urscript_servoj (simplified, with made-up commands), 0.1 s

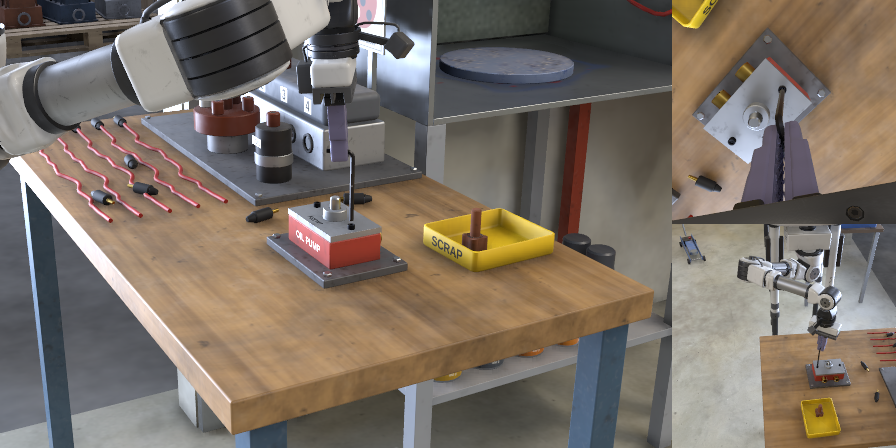R joints 59 109 -81 111 -73 91 86, 695 -11 163, 6 -4 -100, -54 -84 0, 4. Torso joints 582. Base. Camera 111 -1075 528, 45 82 -36, 88 -48 1
servoj([1.0362, 1.9110, -1.4140, 1.9420, -1.2689, 1.5825, 1.5035])
rq_move(246)
set_torso([0.582])
set_base([0.000, 0.000, 0.0000])

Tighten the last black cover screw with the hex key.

servoj([1.0330, 1.9339, -1.3869, 1.9203, -1.2384, 1.6053, 1.5040])
rq_move(255)
